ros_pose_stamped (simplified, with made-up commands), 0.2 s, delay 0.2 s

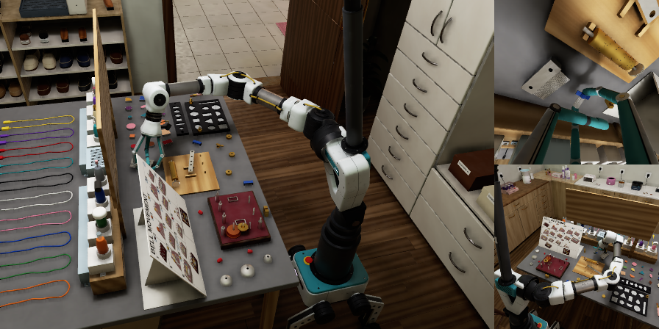R 752 -318 52, 27 31 -91, -6 95 30, 52, tips 0 53 154, 21 8 199, -20 8 199. Base. Camera 758 982 1228, -23 -71 -67, -96 26 6
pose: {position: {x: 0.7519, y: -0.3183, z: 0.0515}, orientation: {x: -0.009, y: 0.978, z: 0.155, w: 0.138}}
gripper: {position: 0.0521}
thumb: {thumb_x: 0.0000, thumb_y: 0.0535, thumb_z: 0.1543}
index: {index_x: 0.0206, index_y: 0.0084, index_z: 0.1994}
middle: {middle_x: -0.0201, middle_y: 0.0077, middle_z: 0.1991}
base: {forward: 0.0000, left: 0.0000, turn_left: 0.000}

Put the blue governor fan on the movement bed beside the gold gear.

pose: {position: {x: 0.6999, y: -0.3014, z: 0.0637}, orientation: {x: -0.302, y: 0.944, z: 0.034, w: 0.128}}
gripper: {position: 0.0371}
thumb: {thumb_x: 0.0000, thumb_y: 0.0536, thumb_z: 0.1541}
index: {index_x: 0.0077, index_y: 0.0057, index_z: 0.1960}
middle: {middle_x: -0.0074, middle_y: 0.0053, middle_z: 0.1958}
